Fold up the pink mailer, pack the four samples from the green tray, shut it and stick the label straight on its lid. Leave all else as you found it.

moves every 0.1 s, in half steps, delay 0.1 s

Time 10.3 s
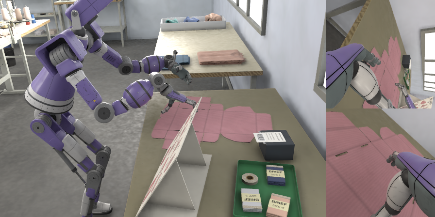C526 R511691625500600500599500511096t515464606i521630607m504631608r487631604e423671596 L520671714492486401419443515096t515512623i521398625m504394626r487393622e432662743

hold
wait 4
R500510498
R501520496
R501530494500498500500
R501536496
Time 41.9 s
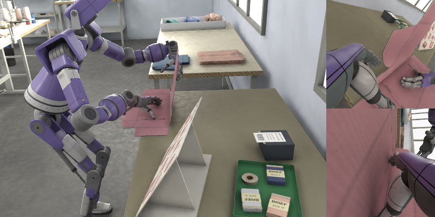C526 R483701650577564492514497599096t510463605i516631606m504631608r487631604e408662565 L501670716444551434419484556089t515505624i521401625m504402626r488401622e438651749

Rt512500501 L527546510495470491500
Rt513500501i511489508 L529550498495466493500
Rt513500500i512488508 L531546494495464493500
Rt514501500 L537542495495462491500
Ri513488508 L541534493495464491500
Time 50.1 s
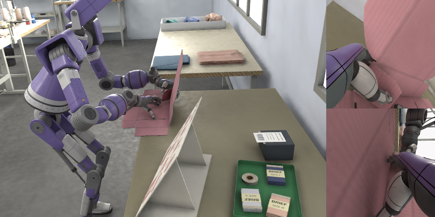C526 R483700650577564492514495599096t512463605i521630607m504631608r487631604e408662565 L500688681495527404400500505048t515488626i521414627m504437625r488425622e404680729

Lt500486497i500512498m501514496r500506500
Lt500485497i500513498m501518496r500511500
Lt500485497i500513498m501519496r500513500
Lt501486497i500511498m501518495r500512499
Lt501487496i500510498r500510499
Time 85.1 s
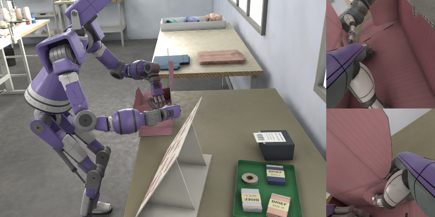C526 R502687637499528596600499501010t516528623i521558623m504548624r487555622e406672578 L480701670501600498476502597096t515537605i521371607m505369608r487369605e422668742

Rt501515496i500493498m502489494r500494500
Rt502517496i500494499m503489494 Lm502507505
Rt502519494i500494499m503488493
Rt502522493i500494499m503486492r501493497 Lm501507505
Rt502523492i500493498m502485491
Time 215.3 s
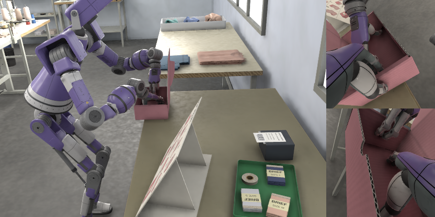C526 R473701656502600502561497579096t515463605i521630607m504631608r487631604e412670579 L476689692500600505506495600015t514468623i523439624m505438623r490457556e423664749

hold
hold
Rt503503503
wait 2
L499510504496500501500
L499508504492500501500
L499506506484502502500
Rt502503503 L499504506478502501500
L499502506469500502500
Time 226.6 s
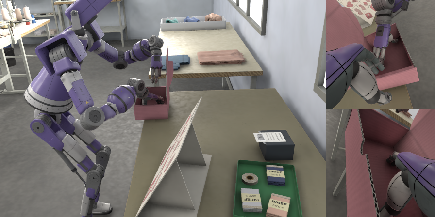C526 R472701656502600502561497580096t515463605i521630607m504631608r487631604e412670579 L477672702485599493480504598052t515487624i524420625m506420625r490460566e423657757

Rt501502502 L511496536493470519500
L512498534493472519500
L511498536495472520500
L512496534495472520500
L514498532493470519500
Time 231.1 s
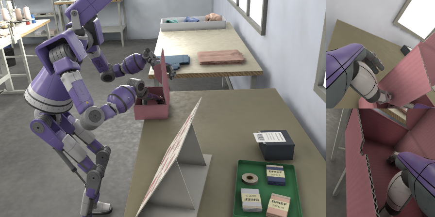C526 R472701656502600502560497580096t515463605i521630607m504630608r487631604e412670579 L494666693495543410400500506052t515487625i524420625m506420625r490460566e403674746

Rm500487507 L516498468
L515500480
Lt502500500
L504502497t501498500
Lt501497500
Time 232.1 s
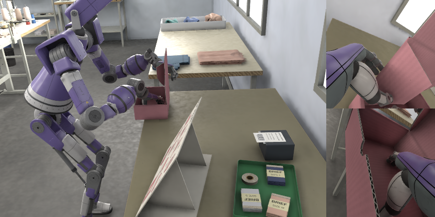C526 R472701656502600502560497580096t515463605i521630607m504630608r487631604e412670579 L497666687494543410400500506051t516490624i524425625m506425625r490460566e407674743

L516500488i500512500m500512500
L520500487i500512500m500512500
L522500487t500494500i500500499m500500499
L520500487t500490500i500498499m500498499r500500499
Rt501504504m500487507 L518500488t500486499i500500499m500500499r500499498
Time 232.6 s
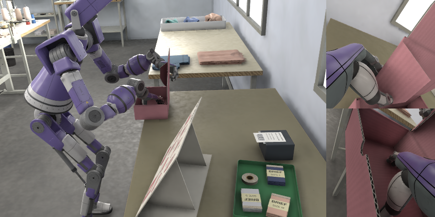C526 R472701656502600502561497580096t515463605i521630607m504630608r487631604e412670579 L501665684494543410400500506037t515491624i524439625m506438625r490460566e411674741

L513502492
L511502495r500500498
Lt500492500i499503500m500503500
Li499503500m500503500
Rm500487507 Lt500493500i500503500
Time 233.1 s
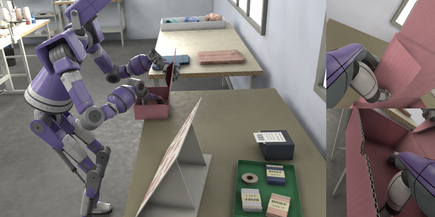C526 R472701656502600502561497580096t515463605i521630607m504630608r487631604e412670579 L503665683494543410400500506025t516481624i523441625m506441624r490460563e414674740

Lt499492499i500504500m500504500
Lt499492499i500504500
Lt499492499m500504500
Lt500491498i500504499m500503499
Lt500490498i500505499m500504499
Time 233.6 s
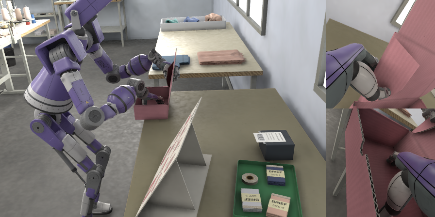C526 R472701656502600502561497580096t515463605i521630607m504630608r487631604e412670579 L503665683495543410400500506017t516478625i523445625m506446624r490460563e413674740

Lt500489498i499506499m500504499r500499499
Lt500489498
Lt500488498i499506498m500504499
Lt500488498i499507498m500504499r500500499
Lt501488497i499508497m500505498
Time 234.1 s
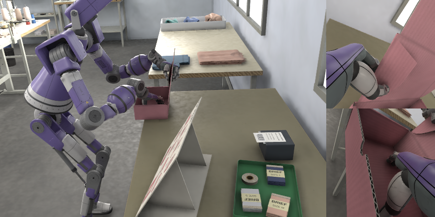C526 R472701656502600502561497580096t515463605i521630607m504630608r487631604e412670579 L503665683495543410400500506005t516471624i523449624m506451623r490459562e413674740

Lt501487496i498508497m499505498r500500498
Lt501489497i498506498m499504499
Lt500496500i499502500m500501500r500499500
Lt500501500i500499500m500499500r500500501
Lt500501500i500498500m501497500
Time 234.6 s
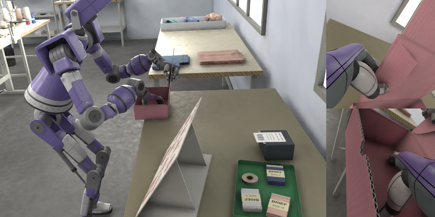C526 R472701656502600502561497580096t515463605i521630607m504630608r487631604e412670579 L503665683495543410400500506005t516471624i523451625m506453624r490458560e413674740

L502502500t500501499i501495500
Lt500501499i500496500m500496500
Lt500504499i500492500m500492500r500500501
Lt499509500i500486500m500483501r500501503
Rm500487506 Lt499516500i500480501m500479502r500501504
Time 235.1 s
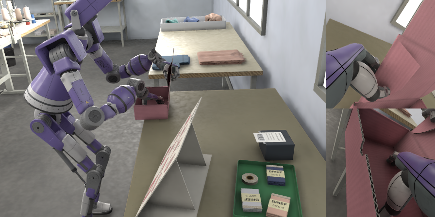C526 R472701656502600502561497580096t515463605i521630607m504630608r487631605e412670579 L503665683495543410400500506018t516477624i523444625m506445623r490459562e413674740

Lt499520500i500481501m500478502
Lt499517499i500485501m500485501
Lt500511499i500492500r500500501
hold
Rt501504504 L500502502t501500500
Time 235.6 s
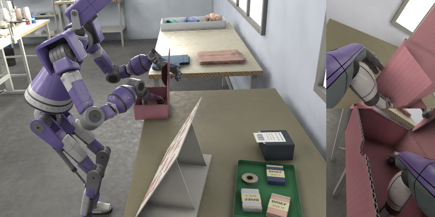C526 R472701656502600502561497580096t515463605i521630607m504630608r487631604e412670579 L503665683495543410400500506066t514501623i523420626m506420626r490460565e413674740

L495502507t501497500e492504497
L490504517t501495501
L488506529t501494501
Rt501505504 L490508545t500494501
L494508560500502500500t500494500
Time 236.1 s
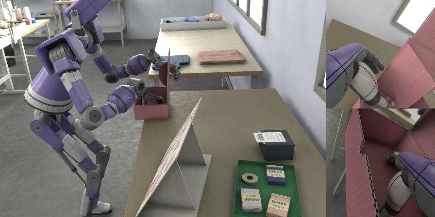C526 R472701656502600501561498580096t515463605i521630607m504630608r487631604e412670579 L501666688495543410400500506063t515497624i523420626m506420626r490460566e411674741

Rm500488507 L495506564504508499500t500496500
L494506562511512495500t500496500
L489500549515518494500t500497501
L483496536519522492500t500496501
L478494525521526491500t500496500
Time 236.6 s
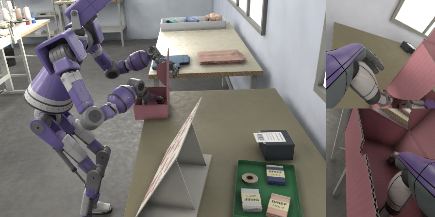C526 R472701656502600502561497580096t515463605i521630607m504630608r487631604e412670579 L498667703487550415401503517056t516491625i523420626m506420625r490460566e410670750

L473494521524528489500
L471494520524528489500
Rt500505504 L471492520523526491500
L471492520523528491500
Rm499488506 L471494518523528491500
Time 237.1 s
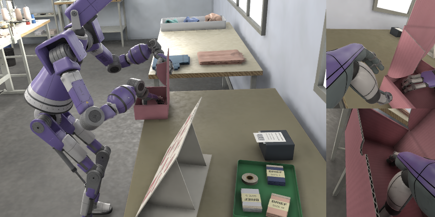C526 R472701656502600502561497579096t515463605i521630607m504630608r487631605e412670579 L489665710474569432409506541052t516487624i523420626m506420625r490460566e412663757

L471494518521528491500
L471494518524528489500
R497522496 L471494518524526489500
R497516494t501505504 L470496514524526489500
R497506496 L471498506522526487500
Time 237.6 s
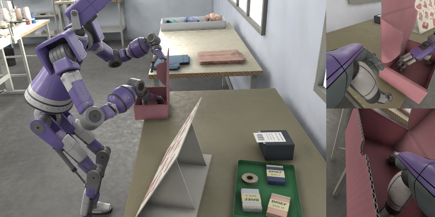C526 R472701656502600502561497580096t515463605i521630607m504630608r487631604e412670579 L481664716468584456423503563052t516487624i523420626m506420626r490460566e413656764

R499492496 L470502498520526485500
R500472498497502504500 L470506486519524482500
R502456500t500499500 L469510476517524478500
R503450504500502502500t500497498m500505498 L468512469515524476500
R504456503m501510495 L468512467515524476500
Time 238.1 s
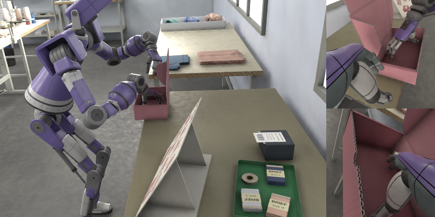C526 R472694656500600500561500579096t515467609i521630607m503619614r487631604e415669579 L473666713476595480440502580052t516487624i523420626m506420626r490460566e411654767

R502468502500502500500t500498498m501510495 L468514467515522476500
R502480502 L470514470515522476500
R500490500m500503498 L471514472515520480500e488510496
R500496500t500499500 L477510477513516482500
L482508481508512487500
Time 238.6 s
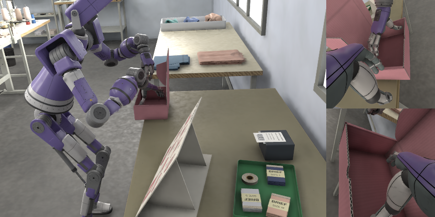C526 R473688656500600500562500578096t515464606i521630607m504630608r487631604e418667580 L466670706495600497457501590052t516487624i523420626m506420625r490460566e407656767

L489506488505508493500
L495504495503504496500
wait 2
L500500500
hold
L498500500
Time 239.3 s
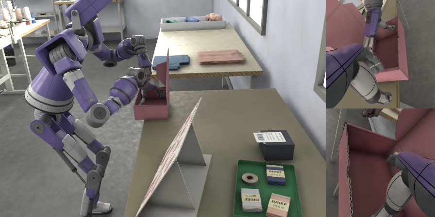C526 R473688656500600500562500578096t515464607i521630607m504631608r487631604e418667580 L464670704500600500461500592052t516487624i523420626m506420626r490460566e406656767

hold
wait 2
Lt499501501i500497500m500499500
Lt499512501i500484498m500491500r500500506
Lt499530496i499470493m499478497r499491529
Lt500542486i498461486m498461489r497453548
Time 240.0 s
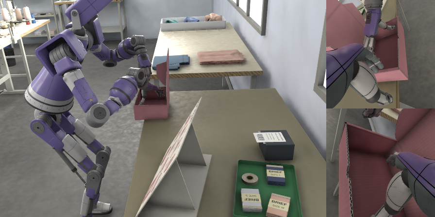C526 R473688656500600500562500578096t515464607i521630607m504631608r487631604e418667580 L464670704500600500461500592066t515494625i523411625m506415626r490460569e405656767

Lt501535484i498466484m498463486r498425537
Lt499521486r499425512
Lt500508492i499491493m499487491
Lt500504495m500493495
Lm500496497r500489494
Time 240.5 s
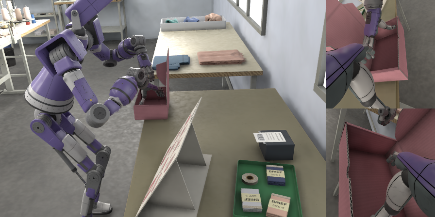C526 R473688656500600500562500578096t515464607i521630607m504631608r487631605e418667580 L464670704500600500461500592096t515535608i521371608m504372610r487378609e406656767

R500494500t500505505i500494505m500494505r500495505 Lt500501499
R500482498500498500500t500511509i500489510m500489510r500489509
R501466490500494500500t500512509i500489510m500488510r500488510
R501452478500492500500t500510507i500488509m500488509r500487509
R499444462500492500500t500506504i500486508m500487508r500488508 L499502490
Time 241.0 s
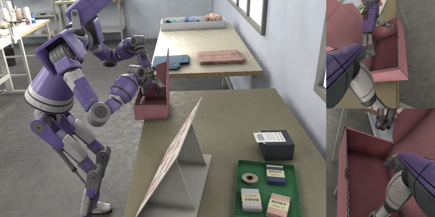C526 R473683655500600500560500580096t515474615i521620616m504620618r487620614e420666580 L464670704500600500461500592096t515536606i521371607m504370608r487369604e405656767

R498446441500492500500t500504503i500485508m500487507r500487507 L501504474500502500500
R496456425500494502500t500504501i500486505m500487504r500488504 L502504454
R496470413501496504500t500504502i500488503m500487502r500488502 L503508432500504500500
R498484411505502509500t500507504i500491501m500489500r500489500 L507514416500502500500
R501492417510506513500t500508504i500490500m500488500r500488500 L514518409500496500500e548536432
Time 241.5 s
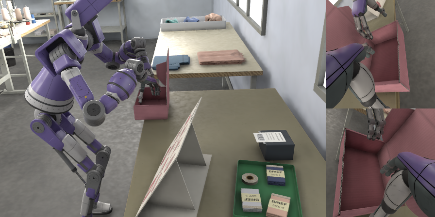C526 R472672637499600501556500583096t515482620i521598625m504600625r488601622e418658567 L464672693500600500463500593096t515536606i521370607m504370608r487369604e411659762

R506494424514510518500t500511504i500488500m500488500r500488500 L520526410500490500500
R509496431517512522500t500512502i500489500m500488500r500488500 L528536415500484500500
R509498435521514525500t500511501i500490500m500490500r500490500 L531550432498482500500
R511498435521514525500t500513500i500495500m500495500r500495500 L529562449498482498500
R510498439521514525500t500512500i500497500m500497500r500497500 L520572468500486498500
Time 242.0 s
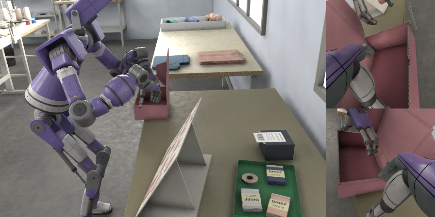C526 R473670618481596518564498576069t515498624i521582626m504583625r488583622e409653556 L471682671499600500452499588096t515536606i521370607m504370608r487369604e421668744

R514498443521516523500t500513500 L512574485500492498500
R517500452519518521500t500504501i500497500m500497500 L505570495
R521502462520520519500t500513500i500491499m500495499 L500558500
R526500475520524515500t500503500i500500499m499500500 L500546502
R528502484518526513500t500508499i500498500m500499500 L500534502
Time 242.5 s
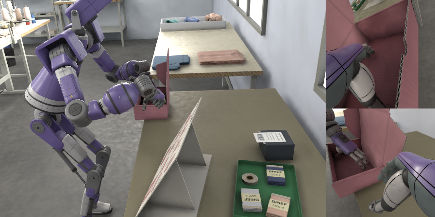C526 R477670606468586540576498565048t515514625i521576625m504578625r488581622e407651554 L473699668500600500448500585096t515536606i521370607m504370608r487369604e415673740

R530502490519528511500t500498500i500505501m500503501 L500522500
R531502492519528511500m500501500 L498520502
R533502492519528511500 L498520502
R533502492519528511500t500498500 Lm499502502
R533502492519528509500 L498518502501500504500m499502503
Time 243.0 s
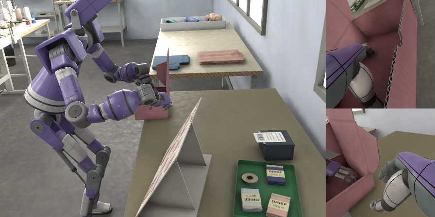C526 R485669604473573563590497543051t515514625i521580626m504580625r488581622e406654556 L473702668502600500448501585096t515537605i521370607m504368606r487369604e412673741

R533502492519530509500 Lm499503504
R537504495521530509500 Lt501498502m499504504
R540502499521528507500
R550504505521528507500 Li501500501m500505504
R555504509522528505500
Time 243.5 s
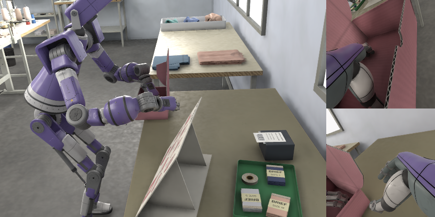C526 R495669603487558581599499517052t515513625i521580626m504580625r488581622e405658559 L473702668501600499448501585096t515537605i521370607m504368606r487369604e413674741

R557504514520526503500 Lm500505505
R553504513518524500500 Lm499506505
R543502512514518500500 Lt501498503
R531502508510514501500
R520502505504508501500 Lt501497503m499507505
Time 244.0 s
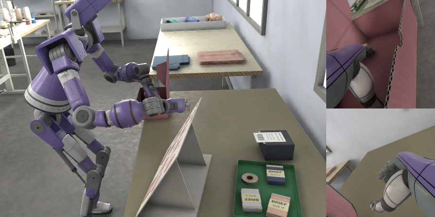C526 R509669607503543590600500496052t515513625i521580626m504580625r488581622e410663566 L473702668502600499448502585096t515537605i521370607m504368607r487369604e412674741

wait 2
Lm499508505
Lt501497503
Li500500499
Lm499509505
R502502498 Lt501496504
Lm499509506
Lm500510506
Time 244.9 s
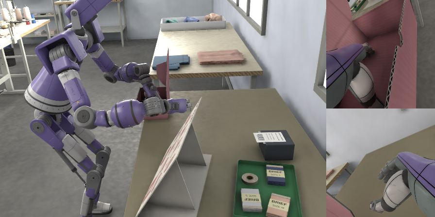C526 R510669607505543590600500494052t515513625i521580626m504580625r488581622e410663568 L473702668502600499448502585096t515537605i521370607m504368607r487369604e413674741

hold
hold
R502502512
R503502525 Lm500511506
R497502536
R490500543
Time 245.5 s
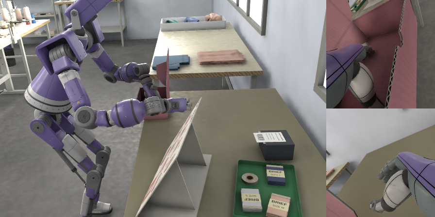C526 R510669610505543590600500494052t515513625i521580626m504580625r488581622e411664568 L474702668502600499448502585096t515537605i521370606m504368607r487369604e413674741

R478500543 Lm499512506
R467500536 L497520504
R457500520
R450500511
R446498511
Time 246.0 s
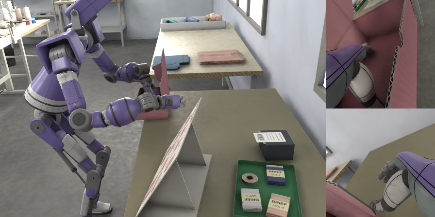C526 R502669619506543590600500494050t514515625i521580626m504580625r488581622e404667568 L474702668502600499448502586096t515537605i521370606m504369607r487369604e413673741

R448494515 Lt500495504m499512507
R454494524t502494500 Lm499513507
R463492533t502492500
R482492542t502490500
R500492546t502491500
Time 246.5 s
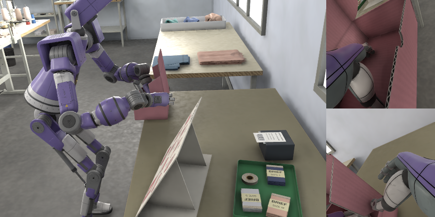C526 R490667625506543590600500494049t514516624i521580626m504580625r488581622e393668566 L473702668502600499448502586096t515537605i521370606m504369608r487369604e412673741

R514494544t502493500
R519498537t502495501
R519500527t502498501 Lm499514506
R514500516t502500501 Lm499514507
R509500509t502502500
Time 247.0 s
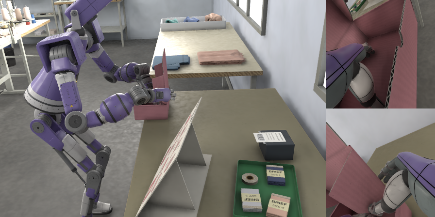C526 R493666634505543590600500494057t515508624i521580626m504580625r488581622e398670570 L473702667502600499448502586096t515537605i521370606m504369608r487369604e412674741

Rt502503500 Lm499514507
Rt502504500
hold
Rt501500500i500497500m500497500r500497500 Lm499515507
R506502501t500499500i500491500m500492500r500492500
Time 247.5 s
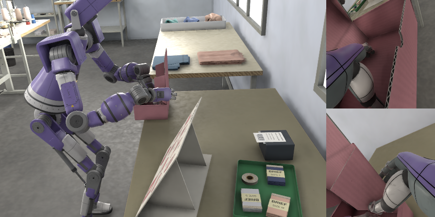C526 R494666634505543590600500494054t516511624i521580626m504580625r488581622e399670571 L473702667502600499448502586096t515537605i521370606m504369608r487369604e412674741

R510502503t499499500i500487500m500488500r500488500
R513500506i500487499m500488500r500488500
R517500508i500486499m500488500r500488500
R521500511i500494500m500489500r500488500
R520500513i500495500m500495500r500495500 Lm499516507
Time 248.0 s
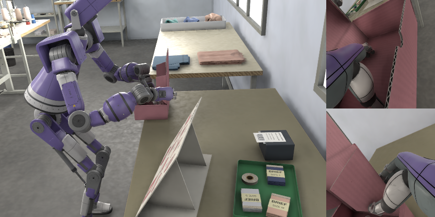C526 R496666636505543590600500495040t515508624i521562625m504564625r488565622e401670572 L473702667502600499448502586096t515537605i521370606m504369608r487369604e413674741

R521500511t500503500i500500499m500500499r500494500
R519500509t500510500i500496499m500500499r500496500
R513500506
R508502503t500511500i500496500m500497500r500497500
R506502501t500510499i500496499m500496500r500496500
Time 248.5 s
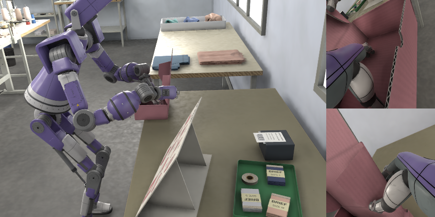C526 R500665638505543590600500495031t515513625i521558625m504560624r488556622e406670574 L473702667502600499448502586096t515537605i521370606m504369608r487369604e413674741

Rt500509499i500495499m500495500r500495500
Rt500509499i500495500m500496500r500495500
Rt500508499i500496500m500496500r500496500
Rt500509499i500495500m500496500r500496500 Lm500513508
Rt500511499i499494499m500496500r500496500 Lm500513507
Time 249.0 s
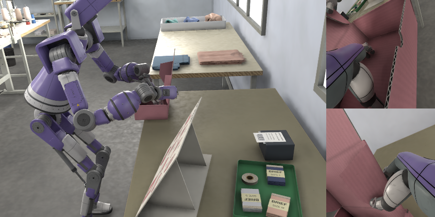C526 R500665638505543590600500494020t516519624i521553625m504554625r487550622e406670574 L473701667502600498448503586096t515537605i521370606m504372608r487369604e412674741

Rt500512498i499493498m500496499 Lm500512507
Rt500513498i499492498m500495499
Rt500513498i500491498m500495499 Lt501494505m500511507
Rt501512498i500491497m500496499 Lm500511506
Rt501514497i499491496m501495499
